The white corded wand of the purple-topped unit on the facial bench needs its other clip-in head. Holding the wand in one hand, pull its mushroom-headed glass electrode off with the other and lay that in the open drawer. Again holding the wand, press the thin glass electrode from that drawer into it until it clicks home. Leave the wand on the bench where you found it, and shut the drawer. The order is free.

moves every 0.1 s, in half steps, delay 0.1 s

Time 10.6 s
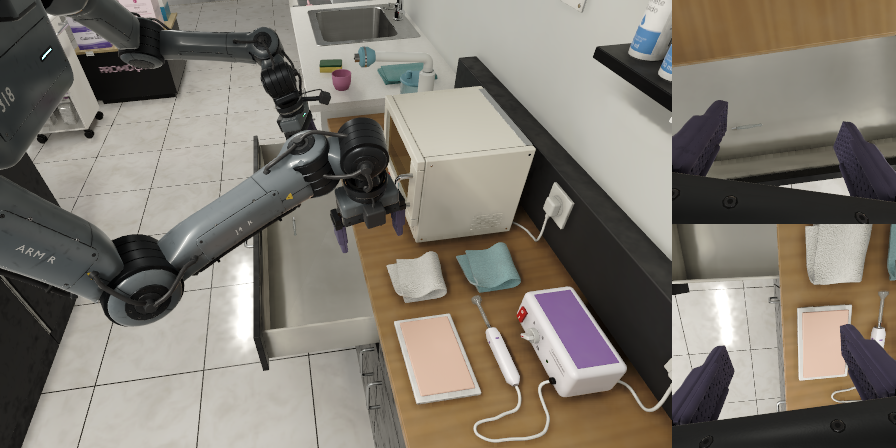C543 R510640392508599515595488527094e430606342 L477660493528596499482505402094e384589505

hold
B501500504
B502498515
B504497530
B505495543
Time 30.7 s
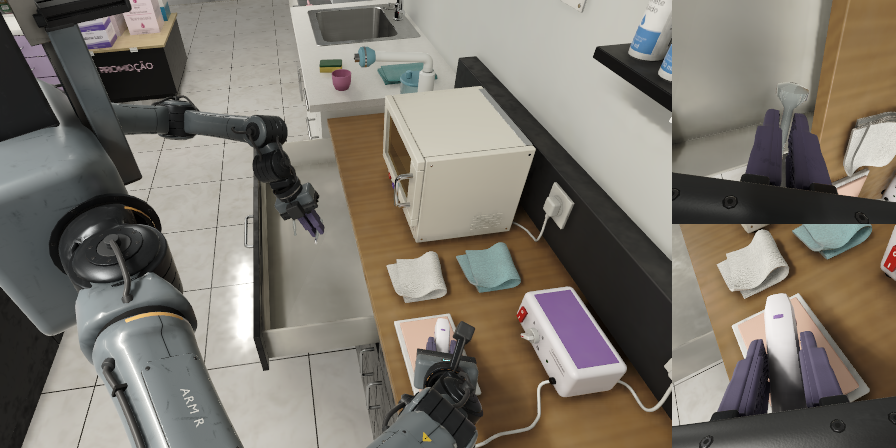C543 R542679361517557580598500480029e481598262 L478692456540591492592460499011e389629504

L447520592502492521500e471448532
L448528591503492522500e474464523
L453546580501492523500e484490509
L460566566501492523500e496508498
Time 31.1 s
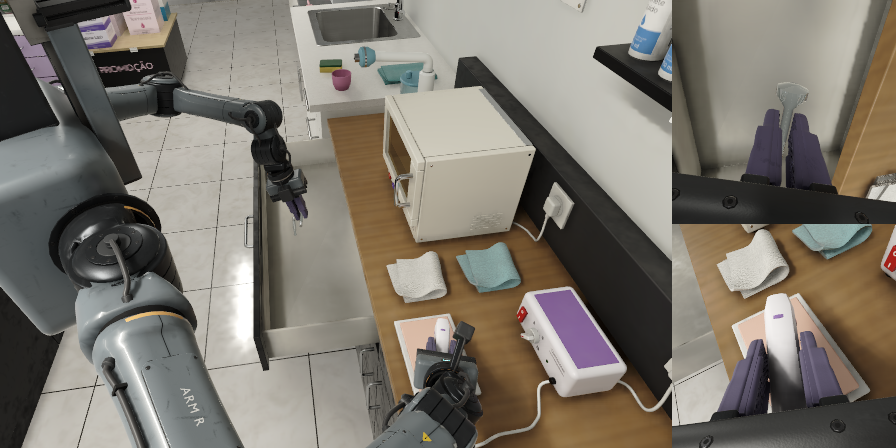C543 R541679361517557580598500480029e481598262 L466698477524597496597476504011e383622509

L472584544502494521500e512520489
L484598523503496515500
L491604508503496512500
L496604501503494512500
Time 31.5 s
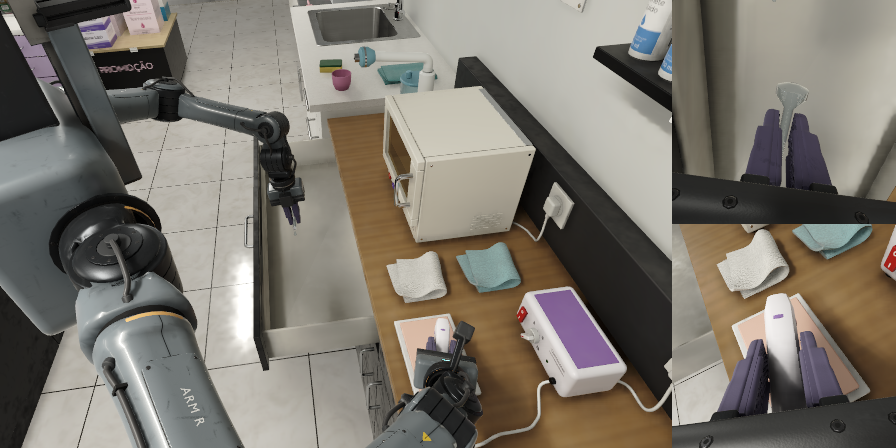C543 R542679361517557580598500480029e481598262 L461718485510599497599490509011e387629505

L497600499503494512500
L498594501502496511500
L498576501501498509500
L499556498
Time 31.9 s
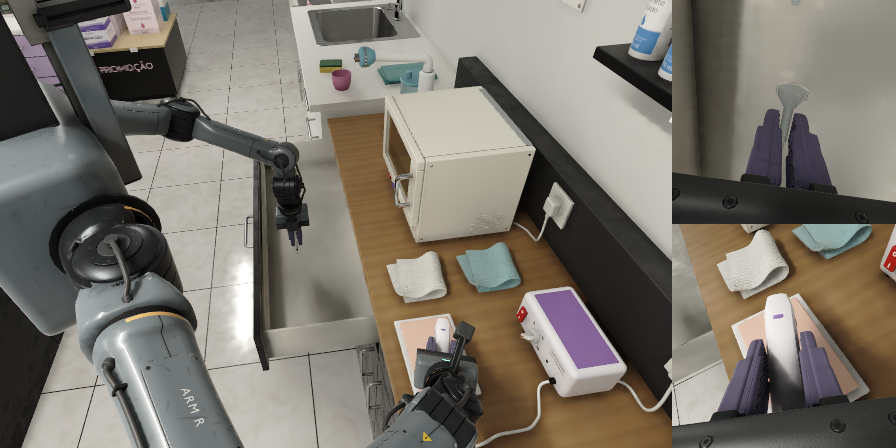C543 R542679361517557580598500480029e481598262 L460740485501600499599499512011e396638496

L500542500
L500534500502500499519
L500522500
L500508500500500500500
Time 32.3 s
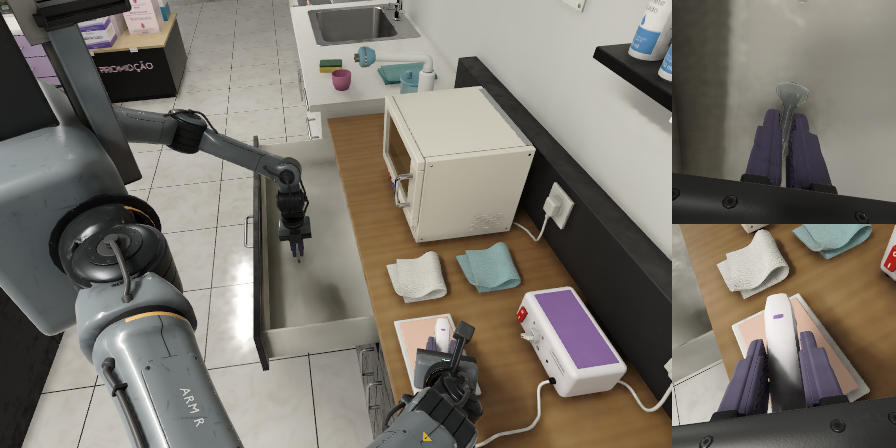C543 R542679361517557580598500480029e481598262 L460749485500600500599500512011e397641493

hold
hold
hold
hold
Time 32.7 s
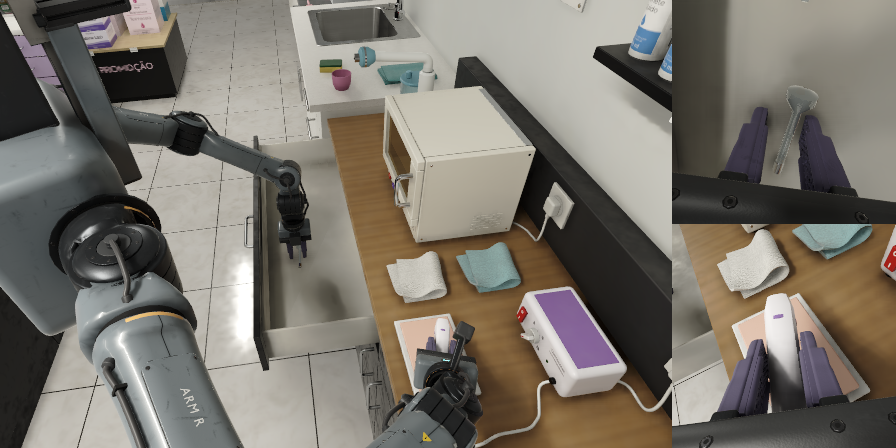C543 R541679361517557580598500480029e481598262 L460749485500600500599500512030e397641493

hold
hold
L500484500
L501468502
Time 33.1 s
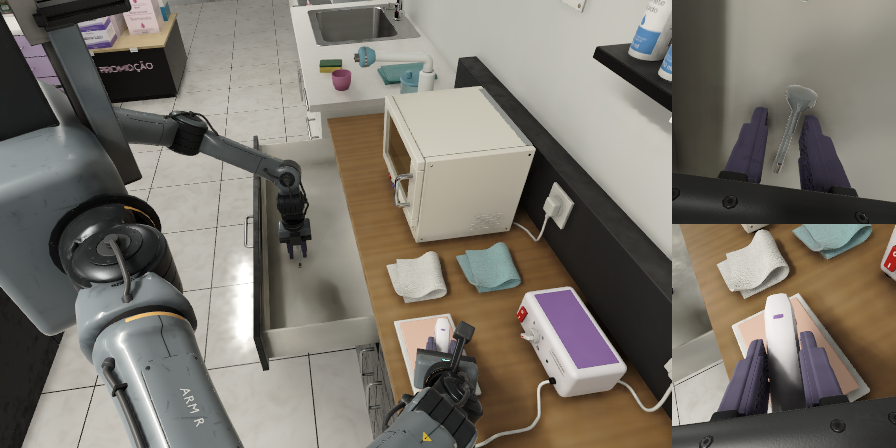C543 R542679361517557580598500480029e481598262 L460748485500600500599500512030e397640493

L499454516
L495448532500498500504
L492468559
L486494582501500502507
